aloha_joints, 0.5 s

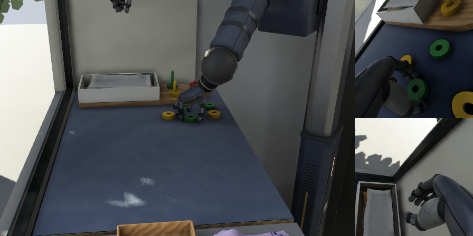R joints 93 -17 -84 49 57 -77 61, 623 196 1293, 0 0 -100, 99 13 0, 20, tips 15 29 124, 21 64 125, 4 65 125, -13 65 121, -28 66 109. L joints -7 57 -56 129 -17 -71 89, 292 235 951, 0 0 -100, -98 -21 0, 48, tips 15 -15 124, 24 -78 125, 7 -78 125, -10 -41 66, -21 -39 59. Torso joints 935. Base. Camera -416 1414 1544, 50 -77 -40, -84 -55 1
[-0.126, 0.996, -0.980, 2.253, -0.291, -1.238, 1.555, 0.50, 0.015, -0.015, 0.124, 0.024, -0.078, 0.125, 0.007, -0.078, 0.125, -0.010, -0.041, 0.066, -0.021, -0.039, 0.059, 1.632, -0.304, -1.467, 0.853, 0.994, -1.343, 1.069, 0.21, 0.015, 0.029, 0.124, 0.021, 0.064, 0.125, 0.004, 0.065, 0.125, -0.013, 0.065, 0.121, -0.028, 0.066, 0.109, 0.935, 0.000, 0.000, 0.000]

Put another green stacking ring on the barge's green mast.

[-0.126, 0.996, -0.980, 2.253, -0.291, -1.238, 1.554, 0.28, 0.016, -0.032, 0.121, 0.023, -0.069, 0.124, 0.007, -0.070, 0.123, -0.010, -0.041, 0.064, -0.021, -0.039, 0.057, 1.632, -0.304, -1.467, 0.853, 0.994, -1.342, 1.069, 0.21, 0.015, 0.029, 0.124, 0.021, 0.064, 0.125, 0.004, 0.065, 0.125, -0.013, 0.065, 0.121, -0.027, 0.066, 0.109, 0.935, 0.000, 0.000, 0.000]
